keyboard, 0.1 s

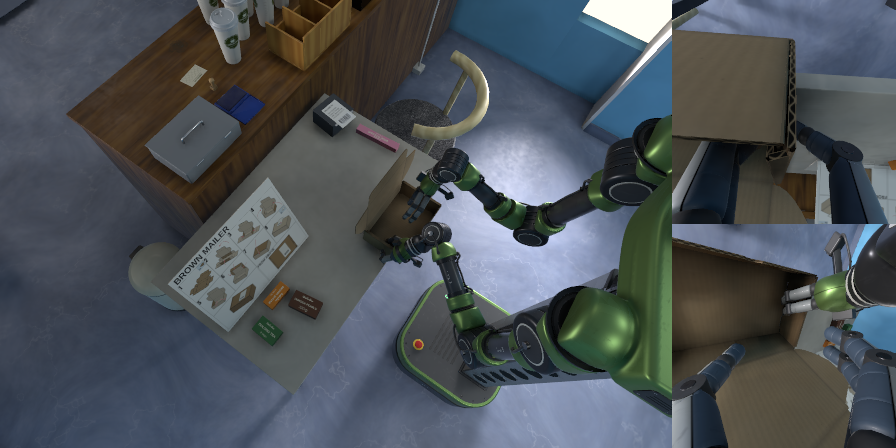R 291 1232 573, -44 79 -43, -23 -56 -79, 88, tips 0 -53 146, 12 52 147, -12 52 147. L 220 1360 475, -39 86 32, -62 1 -79, 3, tips 0 9 142, 12 -12 144, -12 -11 145. Base. Camera 2170, 3 92 39, 100 -4 0

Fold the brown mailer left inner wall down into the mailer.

R> d1 r1 L> d1 r1 x3 thumb 0 2 2 index 0 -2 2 middle 0 -2 1 B 13 8 0.2
